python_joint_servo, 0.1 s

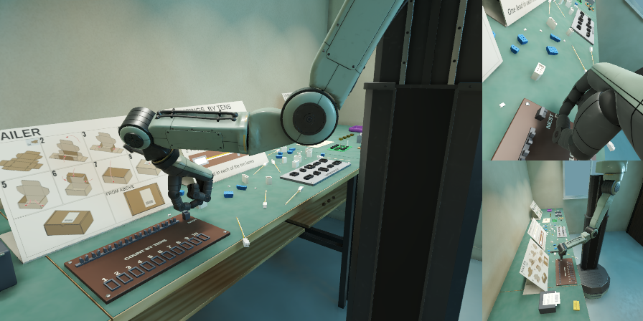R joints 60 19 73 -31 -113 121, 212 -444 824, 0 0 -100, -99 14 0, 0, tips 22 47 129, 25 65 131, 8 54 76, -14 52 68. Torso joints 737. Base. Camera 701 134 1157, -74 -62 -26, -64 77 -2
arm.servo_j([1.045, 0.334, 1.267, -0.542, -1.977, 2.114])
arm.gripper.move(0.000)
arm.move_thumb(0.022, 0.047, 0.129)
arm.move_index(0.025, 0.065, 0.131)
arm.move_middle(0.008, 0.054, 0.076)
arm.move_ring(-0.014, 0.052, 0.068)
torso.move(0.737)
base.move(0.000, 0.000, 0.000)

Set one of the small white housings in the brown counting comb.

arm.servo_j([1.052, 0.342, 1.247, -0.540, -1.963, 2.114])
arm.move_thumb(0.023, 0.052, 0.126)
arm.move_index(0.026, 0.059, 0.128)
arm.move_middle(0.008, 0.053, 0.076)
arm.move_ring(-0.014, 0.052, 0.067)
